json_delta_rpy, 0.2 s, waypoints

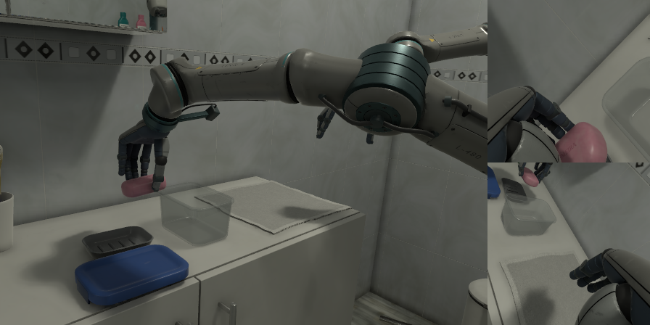R 500 0 1017, 0 0 -100, 90 44 0, 93, tips 15 -10 122, 21 103 119, 4 105 123, -13 105 119, -28 101 98. L 725 391 935, 2 7 -100, -98 20 -1, 50, tips 16 -13 122, 21 -77 123, 4 -79 122, -12 -74 119, -28 -75 108. Camera 107 865 1167, 60 -76 -24, -77 -63 6

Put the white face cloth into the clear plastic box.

{"right": {"position": {"x": -0.3, "y": -0.4, "z": 0.2}, "rotation": {"roll": 0.0, "pitch": -0.1, "yaw": 0.0}}, "left": {"position": {"x": -12.0, "y": -50.7, "z": 3.0}, "rotation": {"roll": 0.0, "pitch": 0.3, "yaw": 1.5}, "grip": 0.37, "thumb": {"thumb_x": 0.8, "thumb_y": -16.8, "thumb_z": -3.3}, "index": {"index_x": -0.5, "index_y": 13.7, "index_z": -1.9}, "middle": {"middle_x": 0.0, "middle_y": 2.4, "middle_z": -0.6}, "ring": {"ring_x": -0.7, "ring_y": 1.0, "ring_z": -0.1}, "little": {"little_x": 0.1, "little_y": 0.0, "little_z": 0.3}}}
